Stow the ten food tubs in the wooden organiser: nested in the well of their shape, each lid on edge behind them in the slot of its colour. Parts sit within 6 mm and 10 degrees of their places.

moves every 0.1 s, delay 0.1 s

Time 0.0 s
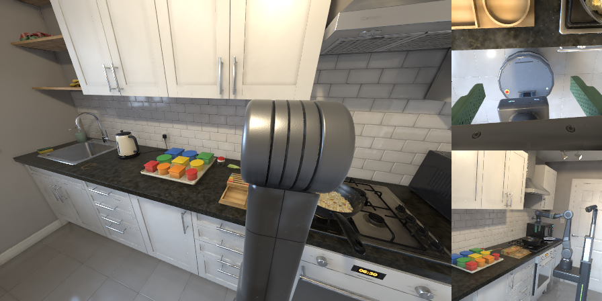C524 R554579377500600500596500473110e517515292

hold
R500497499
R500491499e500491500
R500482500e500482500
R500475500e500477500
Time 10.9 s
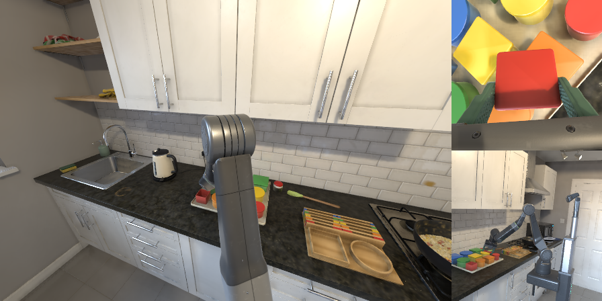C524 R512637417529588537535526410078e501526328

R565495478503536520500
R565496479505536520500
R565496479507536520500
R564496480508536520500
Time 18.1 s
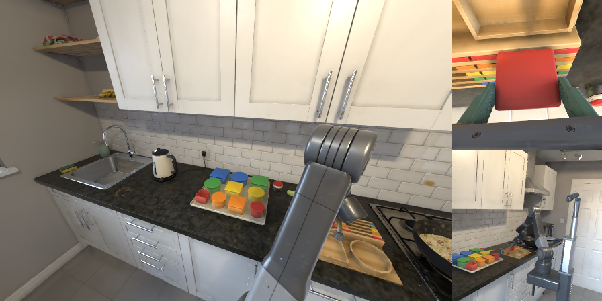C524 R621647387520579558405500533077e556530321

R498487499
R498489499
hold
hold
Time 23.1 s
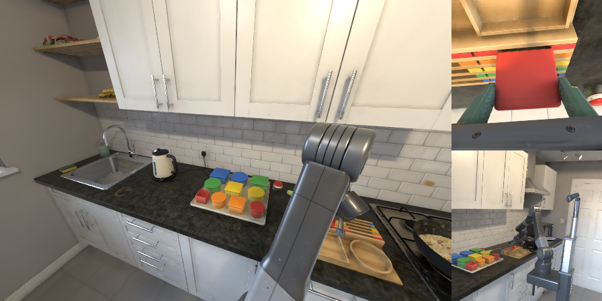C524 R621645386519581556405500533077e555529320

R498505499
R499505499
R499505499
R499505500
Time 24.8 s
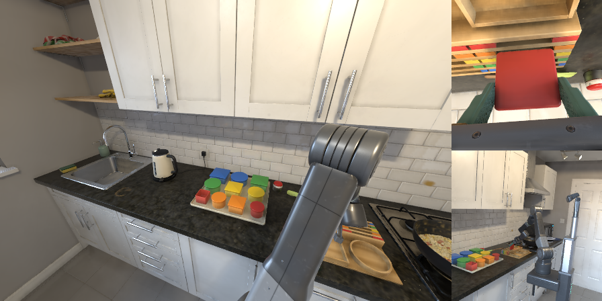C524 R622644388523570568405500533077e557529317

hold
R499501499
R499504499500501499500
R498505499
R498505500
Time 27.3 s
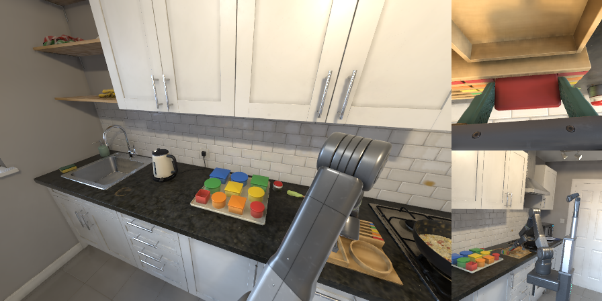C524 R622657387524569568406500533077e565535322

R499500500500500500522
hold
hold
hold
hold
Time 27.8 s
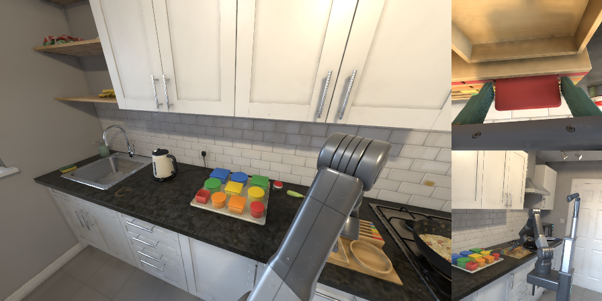C524 R622657388524569568406500533096e566535322

hold
hold
hold
R497490496
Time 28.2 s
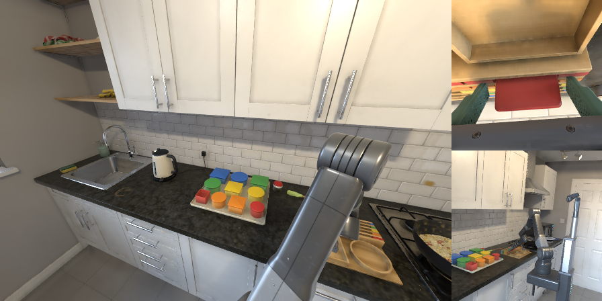C524 R622657388524569568406500533099e566535322

R496480492
R493470488
R487466488499497500500
R468473500496486502500
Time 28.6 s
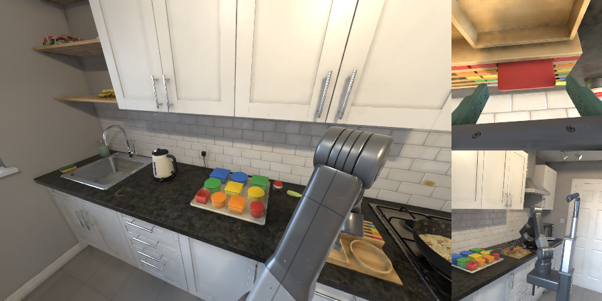C524 R620648384524569568406500533099e560531318

R448485513493474504500
R436494521489468505500
R433497522486466505500
R432499522483465503500
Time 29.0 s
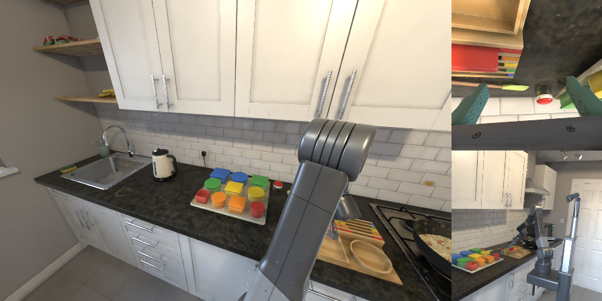C524 R598642389495578562400497496099e550526316

R432500520481466501500
R434500519479467499500
R436499517477468496500
R438498517476470492500
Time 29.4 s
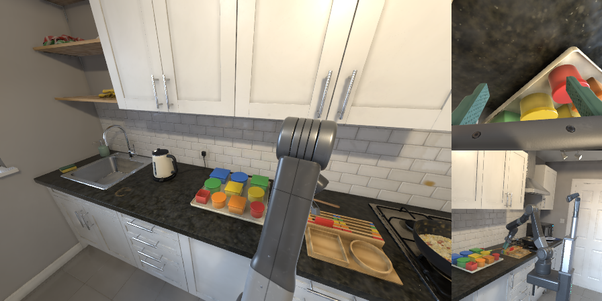C524 R571642398472592528413488451099e541527326

R440498517476472488500
R442497517477474484500
R444497517479476480500
R445496518482478477500
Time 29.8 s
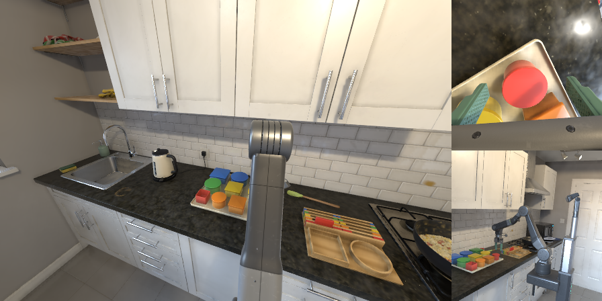C524 R546641405489598485436481426099e527531340

R446495520485480475500
R447494521489482473500
R448494522492484472500
R452495521496487473500
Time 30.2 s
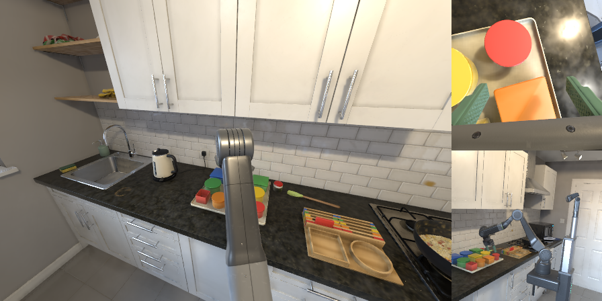C524 R523639414533589468453486413099e506540351

R458496519499489476500
R470499514501492482500
R480503509501494488500
R491503504501497494500
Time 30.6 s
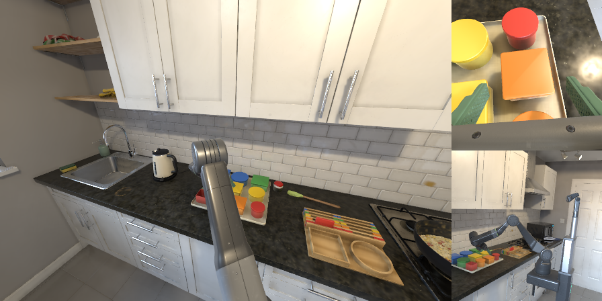C524 R507638422563573474463499407099e487550358

hold
hold
R502499499500500500500
R502500499
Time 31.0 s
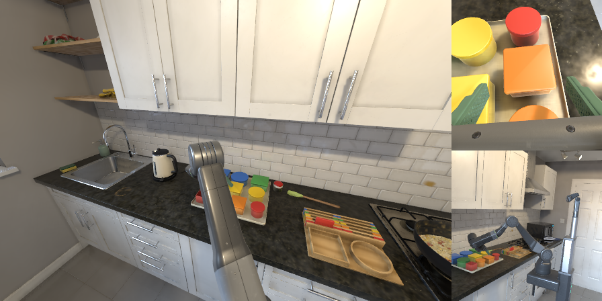C524 R505639423566571475465500406099e484552359

R506506496501500503500
R511513493502499506500
R514518492503498508500
R513520492503498508500
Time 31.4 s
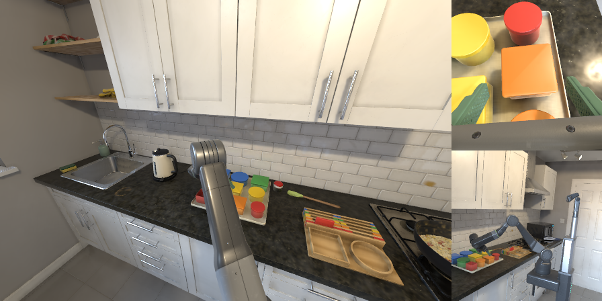C524 R508643421563575477466500406099e486551358

R512518493502499505500
R510516495
R507514496
R505511497
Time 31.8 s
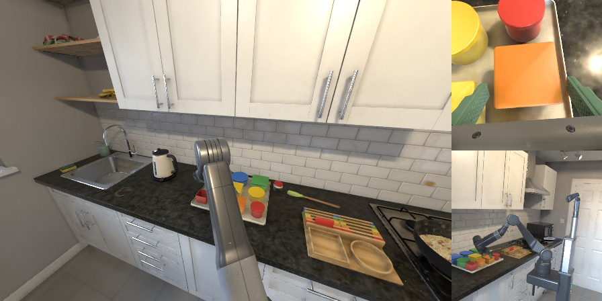C524 R513651419558579480467500406099e489549358

R503506497
hold
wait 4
R502499499
hold
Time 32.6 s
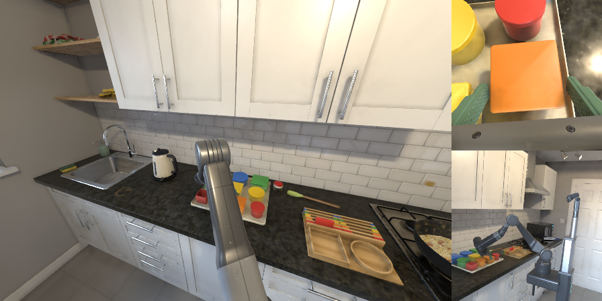C524 R513653419558579480467500406099e489550359

R502499499
hold
hold
R501499499500500500483
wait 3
R500499498
hold
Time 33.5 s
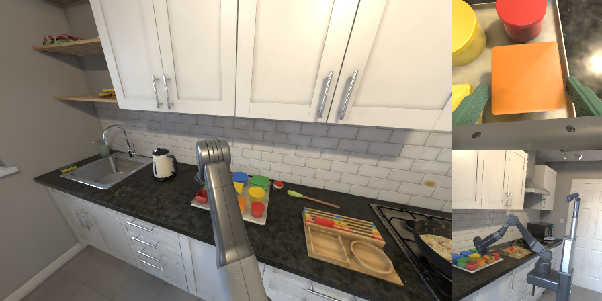C524 R514653419558579480467500406099e490550359

hold
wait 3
R501499499500500500493
hold
hold
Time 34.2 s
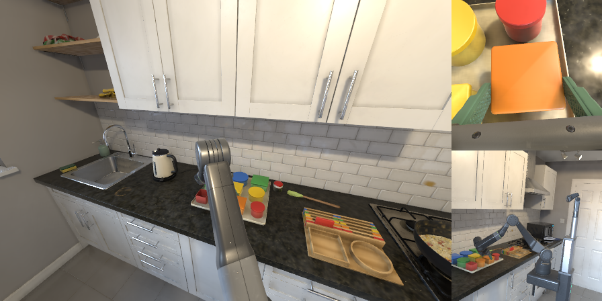C524 R514653419558579480467500406089e490550359

R501491499500500501500
R502482498500501502500
R509475495500504508500
R518474492499508515500
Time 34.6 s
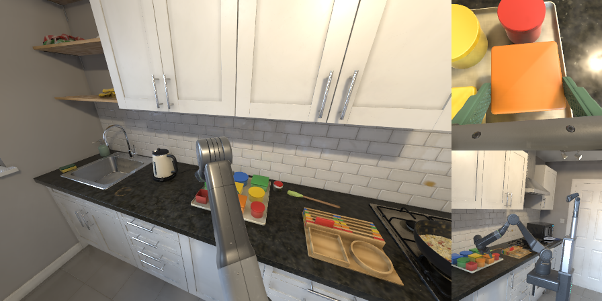C524 R514648418556580479466499406089e491548357

R533475490501512522500
R544478489503515526500
R552482488507518529500
R556487489511520529500
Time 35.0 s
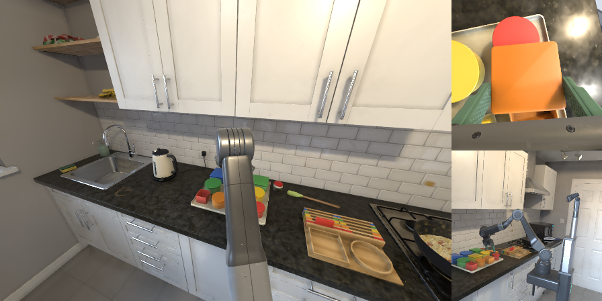C524 R529639415522594474451488414089e506539351

R558490490515521527500
R559492492519523524500
R560493493522525520500
R562495493524527517500
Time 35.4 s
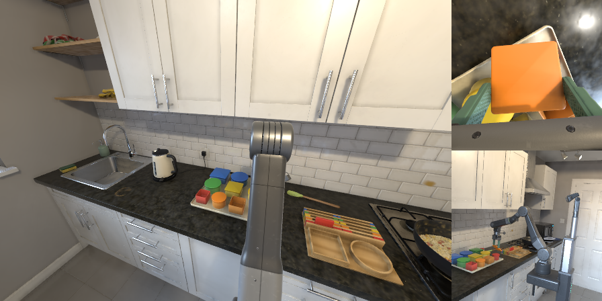C524 R554635411479598498431484429089e528532341

R563496492525529512500
R565498490525530508500
R566499488525532504500
R567501485523533502500
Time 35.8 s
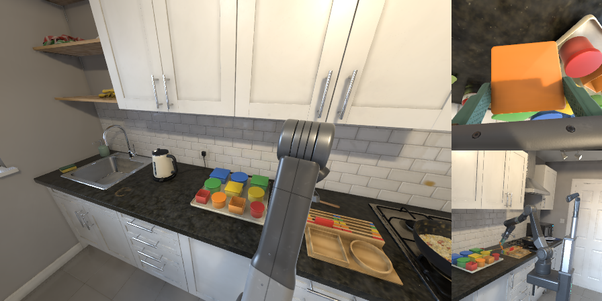C524 R581634408472586544409491460089e543529329

R567503481520534499500
R565506477517534497500
R558509474513531496500
R549511474510527496500
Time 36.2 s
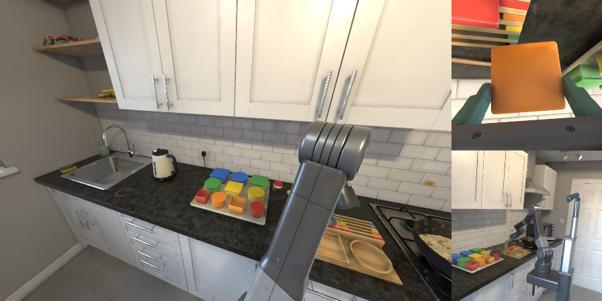C524 R610636400503569573400498507089e552528320

R535513478507520497500
R521513483504513498500
R509508491501507499500
hold
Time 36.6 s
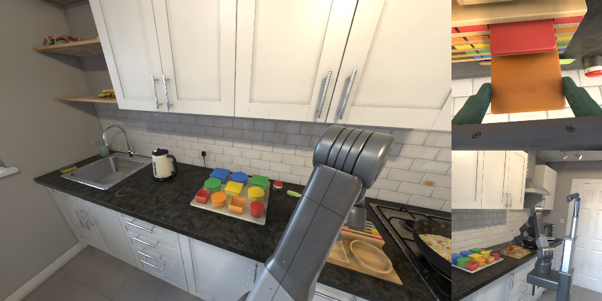C524 R623642392525562575405499532089e559530317

hold
hold
hold
R498499500
R497499501
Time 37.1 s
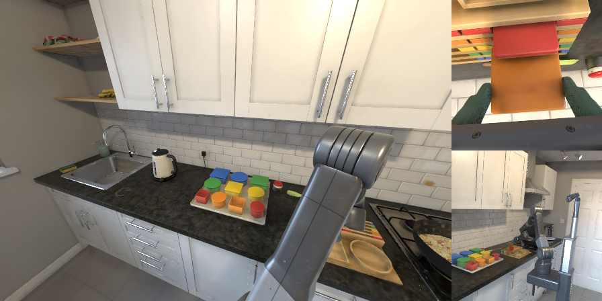C524 R624642391526562574406500533089e560530317

hold
hold
R498499499
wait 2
R499502499
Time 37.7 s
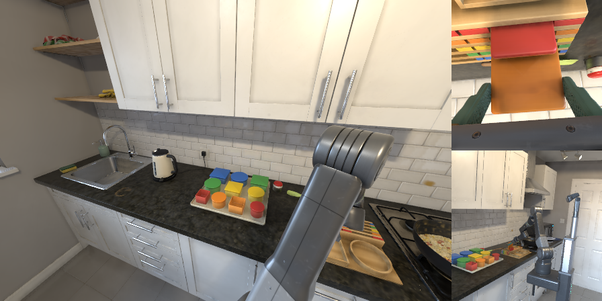C524 R623642392526562574406500533089e559530317

R499504499501500499500
R499505499
R499505500
R498506500
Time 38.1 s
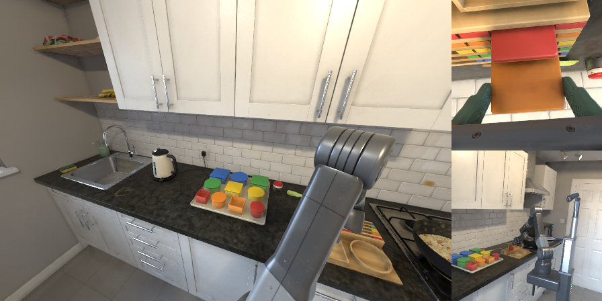C524 R623643392526561575406500533089e561531317

R498505499
R499505499
R499505499
R499505500
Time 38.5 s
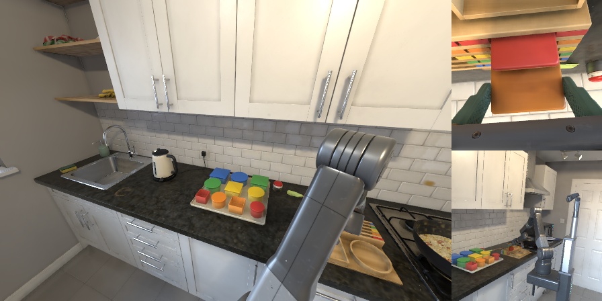C524 R623646392526561575406500533089e562532318

R498504500
R498505499
R499505499
R499505499
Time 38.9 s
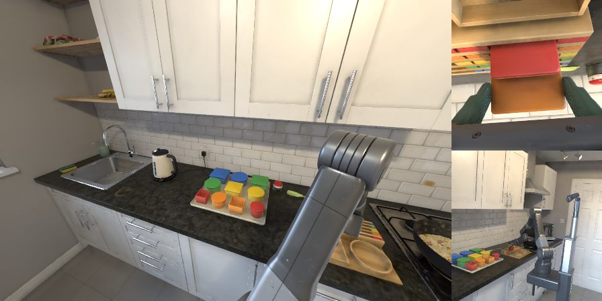C524 R623648392526561575406500533089e564533319

R499505499
R499505499
R499504500
R498504500
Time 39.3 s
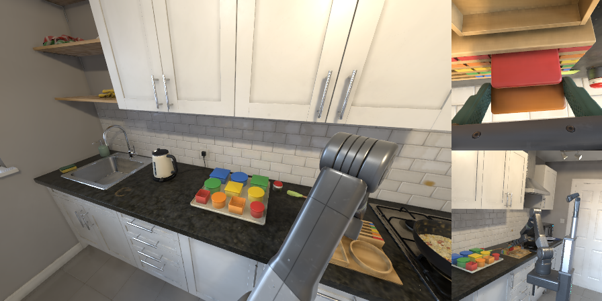C524 R623651392526561575406500533089e566535320

R498505499
R499505499
R499505499
R499505499
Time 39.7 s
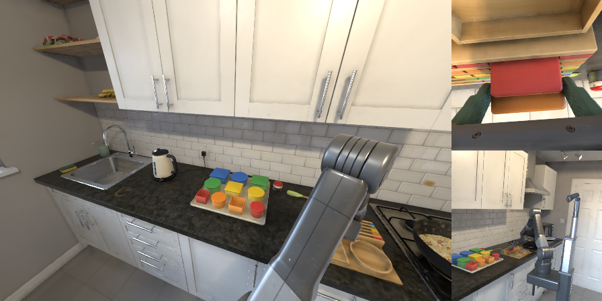C524 R623653392526561575406500533089e568536320

hold
hold
R498500500500500500519
hold
